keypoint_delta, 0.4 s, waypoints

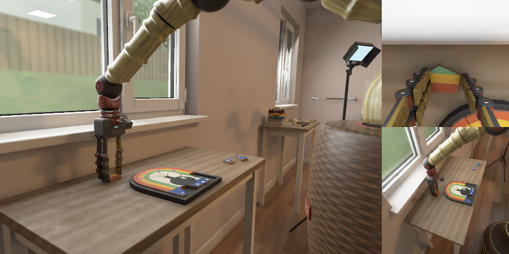R -258 259 816, 0 100 1, 51 -1 86, 49. Camera 289, 0 13 99, 100 -2 0

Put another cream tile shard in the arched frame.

R520470501510500499490500497
